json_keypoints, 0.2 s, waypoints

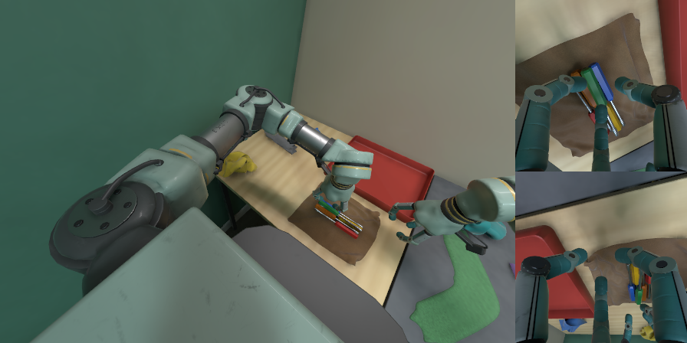R 524 -158 82, 11 16 -98, -69 72 4, 40, tips 0 -28 146, 24 14 147, -24 14 147. L 485 52 67, 25 0 -97, 97 6 25, 40, tips 0 28 147, 25 -14 146, -24 -14 147. Base. Camera 86 48 591, 49 41 -77, 64 -77 0
{"right": {"points": [510.7, -177.0, 200.1, 544.4, -179.8, 81.1, 503.1, -136.3, 83.6], "thumb": [0.0, -27.9, 146.4], "index": [24.4, 13.8, 146.5], "middle": [-24.4, 14.1, 146.6]}, "left": {"points": [455.0, 51.5, 183.0, 514.1, 53.9, 74.3, 456.0, 50.1, 59.3], "thumb": [0.0, 27.9, 146.5], "index": [24.6, -14.3, 146.5], "middle": [-24.3, -13.8, 146.8]}, "base": [0.0, 0.0, 0.000]}

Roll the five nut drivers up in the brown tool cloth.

{"right": {"points": [525.3, -155.7, 195.7, 553.3, -166.5, 75.7, 516.1, -119.5, 77.7], "thumb": [0.0, -28.0, 146.3], "index": [24.6, 13.8, 146.5], "middle": [-24.7, 13.8, 146.5]}, "left": {"points": [487.3, 67.3, 187.9, 539.7, 78.7, 76.3, 482.1, 64.6, 64.3], "thumb": [0.0, 28.0, 146.5], "index": [24.9, -14.6, 146.5], "middle": [-23.9, -14.4, 146.8]}, "base": [0.1, 0.1, 0.000]}
